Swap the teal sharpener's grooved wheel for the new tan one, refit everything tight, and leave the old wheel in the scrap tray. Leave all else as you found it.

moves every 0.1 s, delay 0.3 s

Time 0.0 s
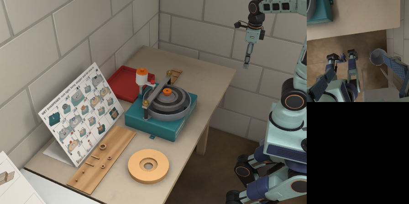C540 R620747622500600499532501595138e660649550

hold
R500497500
R500491500e500491500
R500483500e500482500
R500476500e500478500
R500474500e501479499
R500476500e501480500
R500481500e500480500
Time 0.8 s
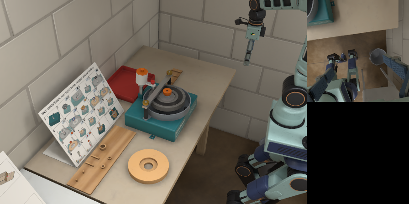C540 R620740622500600499532501595138e660643550

R500483500e499480501
R500488500e497481501
hold
hold
hold
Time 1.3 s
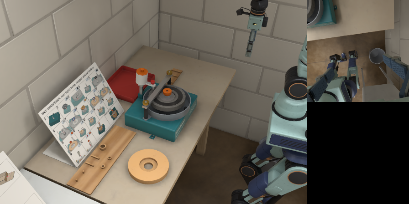C540 R620730622500600499532501595138e660632550

hold
hold
hold
Re504500502
Re508500504
Re510501505
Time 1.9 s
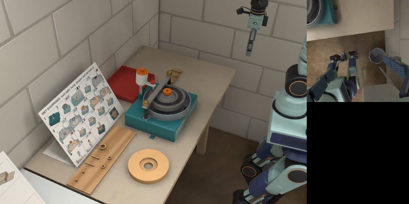C540 R620730622500600499532501595138e660631550

Re510502505
Re511502506
Re512502506
hold
hold
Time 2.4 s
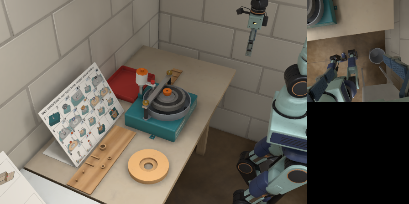C540 R620730622500600499532501595138e665632553

hold
hold
B507499500
B520497500
B536494500
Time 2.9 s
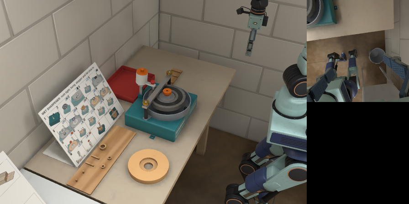C540 R620730622500600499532501595138e667632554

B547492500
B551491499
B548492499
B538494500
B522496500
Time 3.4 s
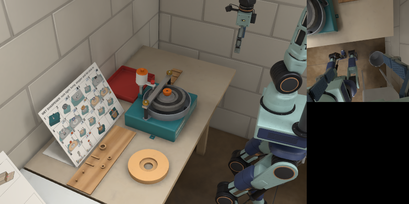C540 R603730631500600499532501595138e650632563

hold
hold
hold
hold
hold
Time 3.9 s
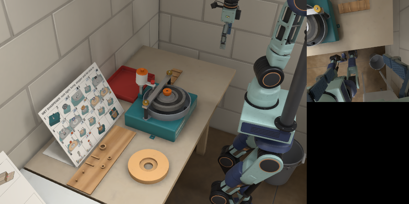C540 R593730637500600499532501595138e639632568

hold
R488496496500500500460
R473493492500500500460
R458497488500501500460
R448503485500502501460
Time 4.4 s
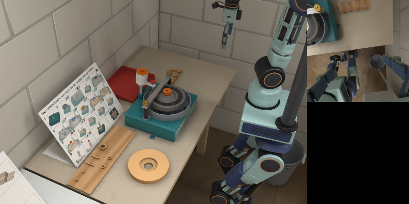C540 R591729636500600499532501595137e639632568

R442506484501502502460
R442507483501502502471
R443507483501502502500
R442507483500502502500
R443507483500502502500
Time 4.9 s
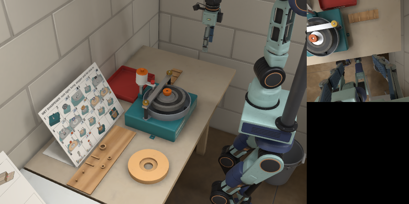C540 R564730628499600500536500593075e621631567

R443507484501502502500
R442507483501502503500
R441507483500502503500e458514489
R443506484500502502500
R443506484501502502500
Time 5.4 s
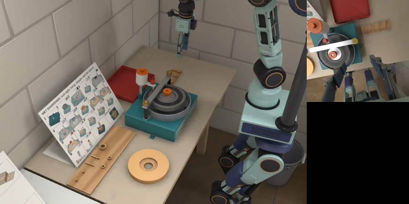C540 R533734619497600502539500592075e597635563

R442507483501502502500
R443508483501502503500
R450512486
R459515489500501502500
R474516494
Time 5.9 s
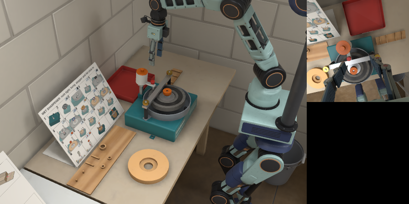C540 R502738609495600503543499590075e574647558

R487515497
R497509500
hold
R500499500
hold
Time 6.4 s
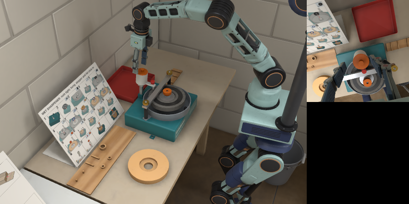C540 R489746606494600503544500590075e565654558

hold
hold
R506496502
R511493503500501500500
R509494502
hold
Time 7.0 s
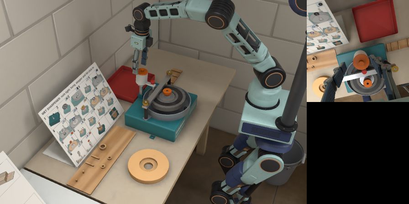C540 R489745606494600503544500590075e566653558

R500501500
hold
hold
hold
R499513500
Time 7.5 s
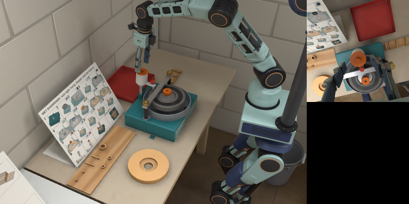C540 R492743607494600503544500590075e568652558

R499525500
R499530501e489510497
R498528501e489510498
R498524501
R499519501
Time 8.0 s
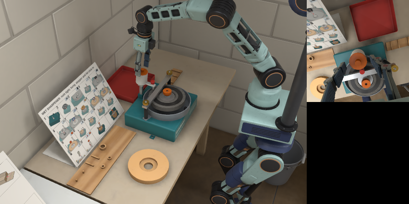C540 R492752607494600503545500590075e565654558

R500511500
hold
R500500500
R500499501500500500460
R500500500500500500460
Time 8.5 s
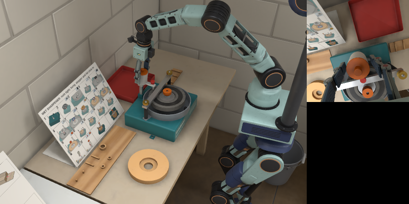C540 R491760607494600503545500590075e562657558

R500500500500500500460
R500500500500500500460
R500500500500500500460
R500500500500500500490
R500500500500500500490
R500500500500500500490
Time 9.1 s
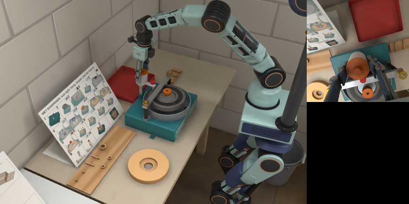C540 R491760607494600503545500590055e562657558

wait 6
R497499501499500497500
R496498502497500494500
R497492502497500495500
R499483501499500498500
R500476500
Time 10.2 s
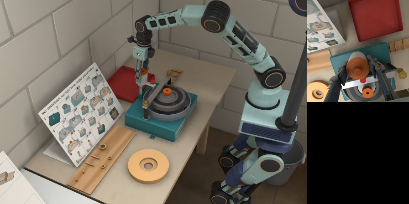C540 R491760607497600502544500590054e559660560

R502475500
R509473504500501500500
R519471509500503500500
R534479516499506500500
R546489523500509499500e524480501
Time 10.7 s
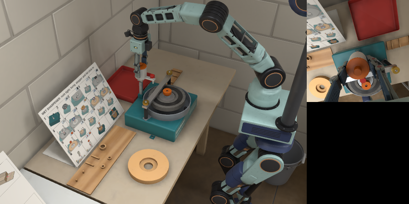C540 R491750608500600500545500590054e562656561

R553499526500511499500e524481501
R555506526500511499500e523484504
R556511527500512499500e521486506
R554513527500512499500e518489507
R553515526500512499500e515492508
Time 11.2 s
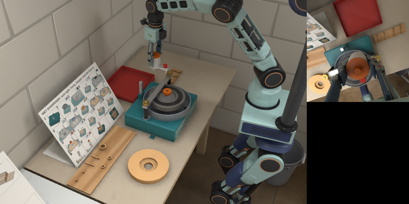C540 R513743619500600500557500582054e576646562

R553517526500512499500
R553520526500512499500
R552522525501512500500
R552525524501512500500
R550527524500512499500
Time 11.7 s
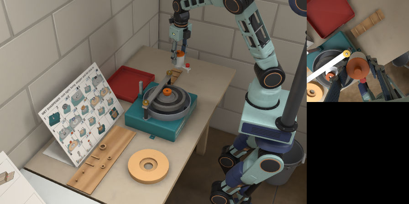C540 R542752633500600500574501567054e584641568

R547531523500512499500
R544535521500512499500
R540540518501512500500e485516530
R535545517501511500500
R526548513501508500500
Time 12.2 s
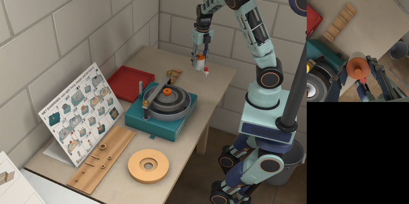C540 R569767646500600499588500548054e582644580

R519548509500506500500
R510539504501504500500
R504529501
R501520500
R499514500500500500520
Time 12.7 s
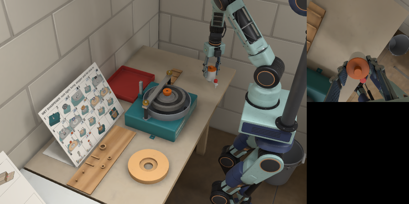C540 R584792653500600499594500533054e576656598

R499507500
hold
hold
hold
hold
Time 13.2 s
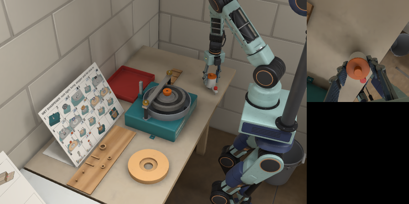C540 R584801653500600500595500532067e574659603

hold
hold
R500487500
R500474500
R499467499500501500500e503485478
R498466499500505500467
